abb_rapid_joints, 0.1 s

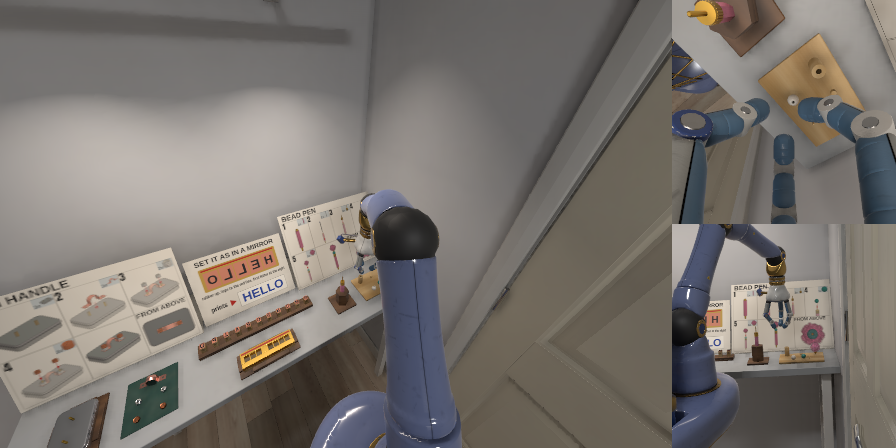R joints 1 31 -10 88 7 61 35, 561 -66 144, 1 1 -100, 68 -74 0, 27, tips 0 -22 146, 19 10 147, -19 11 146. Torso joints 537. Base. Camera 27 135 729, 80 -14 -58, -18 -98 0
MoveAbsJ [0.5,30.8,-10.2,88.2,6.7,61.2,34.9], vmax, fine, tool0;
g_MoveTo 27.0;
Set_thumb [0.0,-21.5,146.4];
Set_index [18.8,10.3,146.5];
Set_middle [-18.7,10.8,146.3];
Set_torso [537.5];
Set_base [0.0,0.0,0.0];

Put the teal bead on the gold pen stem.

MoveAbsJ [8.2,35.7,-6.1,84.0,4.4,59.9,11.5], vmax, fine, tool0;
g_MoveTo 27.3;
Set_thumb [0.0,-20.9,146.2];
Set_index [18.7,10.8,146.5];
Set_middle [-18.7,11.0,145.9];
Set_base [-0.1,0.0,0.0];
